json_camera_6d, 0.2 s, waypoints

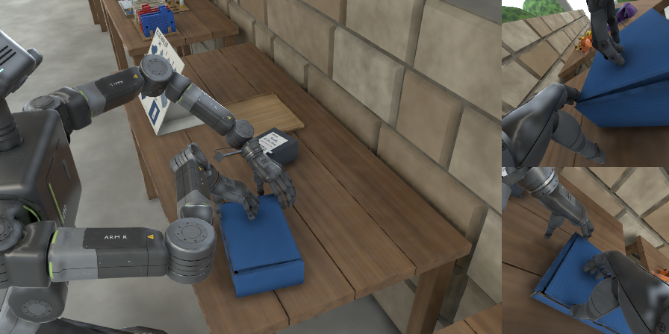R -46 123 1267, 2 80 60, 98 -14 15, 69, tips 15 8 125, 21 89 126, 4 94 125, -13 88 121, -27 89 109. L 67 98 1377, 26 89 38, -59 -16 79, 96, tips 15 12 123, 21 -99 126, 4 -106 126, -12 -107 122, -28 -102 104. Base. Camera 973, -6 -79 -61
{"right": {"position": [-0.046, 0.123, 1.267], "rotation": [-0.200, -0.587, 0.785, 0.980, -0.136, 0.148], "gripper": 0.069, "thumb": [0.015, 0.008, 0.125], "index": [0.021, 0.089, 0.126], "middle": [0.004, 0.094, 0.125], "ring": [-0.013, 0.088, 0.121], "little": [-0.027, 0.089, 0.109]}, "left": {"position": [0.067, 0.098, 1.377], "rotation": [-0.767, 0.426, -0.480, -0.587, -0.163, 0.793], "gripper": 0.096, "thumb": [0.015, 0.012, 0.123], "index": [0.021, -0.099, 0.126], "middle": [0.004, -0.106, 0.126], "ring": [-0.012, -0.107, 0.122], "little": [-0.028, -0.102, 0.104]}, "base": [0.000, 0.000, 0.000]}

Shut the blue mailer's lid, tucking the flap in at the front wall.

{"right": {"position": [-0.047, 0.129, 1.272], "rotation": [-0.200, -0.586, 0.785, 0.979, -0.098, 0.176], "gripper": 0.064, "thumb": [0.015, 0.007, 0.125], "index": [0.021, 0.089, 0.125], "middle": [0.004, 0.092, 0.125], "ring": [-0.013, 0.090, 0.121], "little": [-0.027, 0.092, 0.108]}, "left": {"position": [0.066, 0.100, 1.378], "rotation": [-0.771, 0.425, -0.474, -0.582, -0.168, 0.795], "gripper": 0.096, "thumb": [0.015, 0.011, 0.123], "index": [0.022, -0.097, 0.126], "middle": [0.004, -0.106, 0.126], "ring": [-0.012, -0.107, 0.122], "little": [-0.029, -0.104, 0.102]}, "base": [0.000, 0.000, 0.000]}
